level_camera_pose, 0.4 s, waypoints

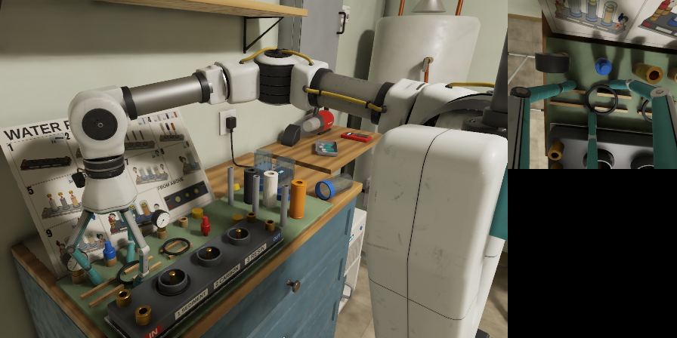R -236 412 486, 0 100 0, 87 0 49, 65, tips 0 -39 200, 34 19 199, -34 20 199. Base. Camera 433, 1 38 93, 100 -2 0
R441603371500600500587500549065t500500500i500500500m500500500 B500500500

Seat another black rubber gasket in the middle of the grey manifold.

R446593372498600499588502548065i499500500m501500500
